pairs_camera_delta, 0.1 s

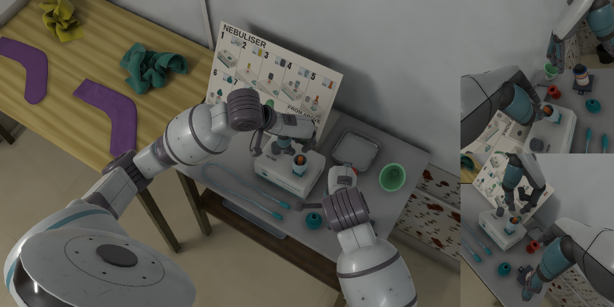R 273 118 1313, 9 47 88, 25 -86 44, 116, tips 21 -11 152, 30 124 155, 6 127 154. L 186 -12 1386, 16 46 87, -97 25 5, 5, tips 21 -40 153, 24 -76 155, 9 -54 93. Base. Camera 2220, -9 -47 -88

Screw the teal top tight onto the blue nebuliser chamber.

R: position x=-9 y=+12 z=+32 rotation rx=+0.3 ry=+1.7 rz=+3.1 grip=-17 thumb thumb_x=+0 thumb_y=+11 thumb_z=+1 index index_x=+0 index_y=-7 index_z=-1 middle middle_x=+0 middle_y=-11 middle_z=+0 | L: position x=-32 y=-25 z=+12 rotation rx=-0.2 ry=-0.3 rz=+0.8 grip=+1 thumb thumb_x=+0 thumb_y=+0 thumb_z=+0 index index_x=+0 index_y=+0 index_z=+0 middle middle_x=+0 middle_y=+0 middle_z=+0 | base forward=+0 left=+0 turn_left=+0.0
